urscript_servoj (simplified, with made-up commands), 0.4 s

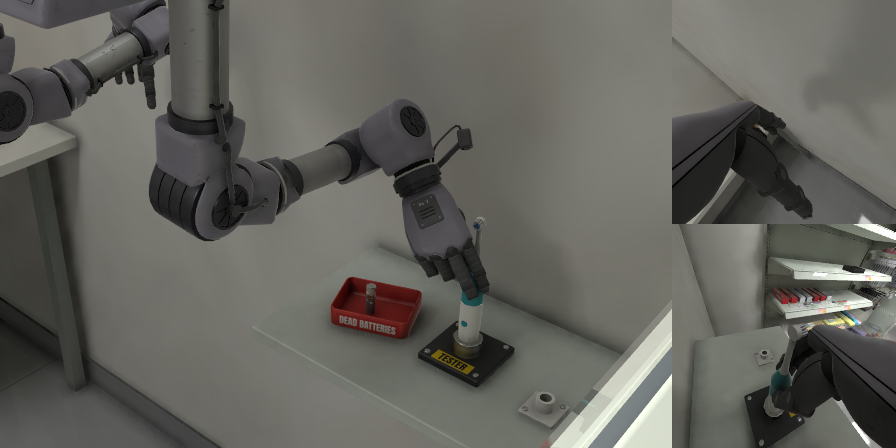R joints -7 -5 90 -47 -95 143, 335 -377 135, 31 -29 -90, -70 -72 -1, 27, tips 11 26 124, 22 67 126, 5 68 126, -12 43 56, -28 40 51. L joints -11 -4 111 -38 -80 63, 376 346 196, 4 1 -100, -45 -89 -3, 96, tips 15 12 123, 26 -105 124, 5 -106 125, -16 -106 122, -40 -102 103. Torso joints 691. Base. Camera -555 -872 818, 66 55 -52, 64 -77 1
right: servoj([-0.1183, -0.0909, 1.5763, -0.8218, -1.6610, 2.5033])
right: rq_move(184)
right: set_thumb([0.011, 0.026, 0.124])
right: set_index([0.022, 0.067, 0.126])
right: set_middle([0.005, 0.068, 0.126])
right: set_ring([-0.012, 0.043, 0.056])
right: set_little([-0.028, 0.040, 0.051])
left: servoj([-0.1906, -0.0713, 1.9331, -0.6550, -1.3887, 1.0965])
left: rq_move(0)
left: set_thumb([0.015, 0.012, 0.123])
left: set_index([0.026, -0.105, 0.124])
left: set_middle([0.005, -0.106, 0.125])
left: set_ring([-0.016, -0.106, 0.122])
left: set_little([-0.040, -0.102, 0.103])
set_torso([0.691])
set_base([0.000, 0.000, 0.0000])

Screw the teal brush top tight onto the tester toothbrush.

right: servoj([-0.3873, -0.1512, 2.0666, -0.8816, -1.4869, 1.9839])
right: rq_move(121)
right: set_thumb([0.015, 0.015, 0.125])
right: set_index([0.023, 0.079, 0.125])
right: set_middle([0.005, 0.081, 0.125])
right: set_ring([-0.012, 0.041, 0.064])
right: set_little([-0.027, 0.038, 0.057])
set_base([0.000, 0.000, -0.0001])
